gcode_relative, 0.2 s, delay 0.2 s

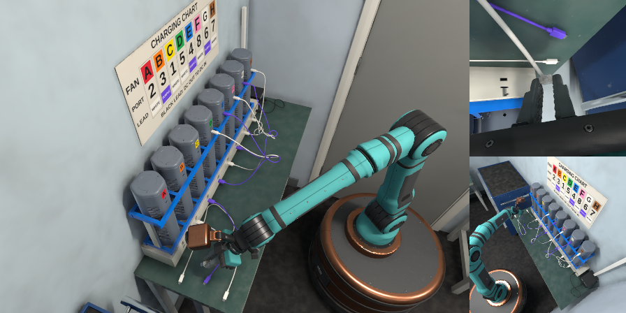R 575 659 868, 52 46 -71, -65 76 1, 15. Camera 308 947 1833, 33 -57 -75, -87 -50 0

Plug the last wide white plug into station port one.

G91 G1 X17.6 Y-8.7 Z-15.8 A1.5 B-2.8 C-9.6 S0.0
